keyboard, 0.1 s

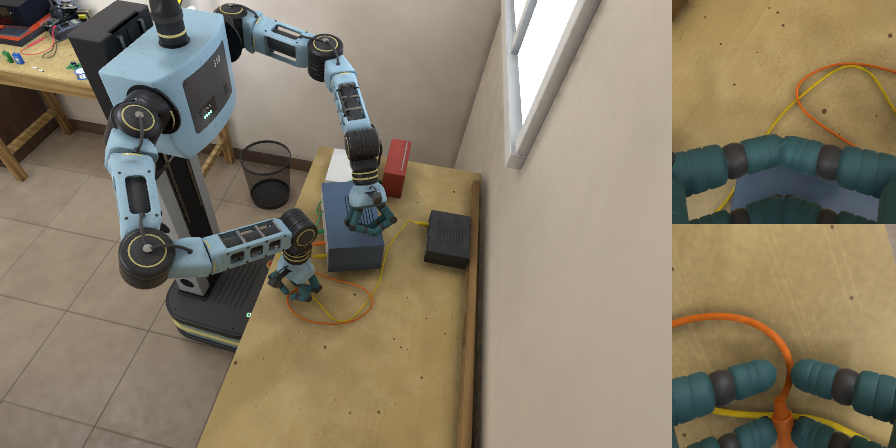R -85 935 555, -8 99 -15, -83 2 56, 6, tips 19 -11 109, 19 11 109, -19 11 109, -19 -12 109. L 102 807 637, 15 84 -53, -97 2 -24, 0, tips 19 3 108, 19 -6 110, -19 -5 107, -19 5 107. Base. Camera 946, 2 77 64, 100 -2 0

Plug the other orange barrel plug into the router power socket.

R> d1
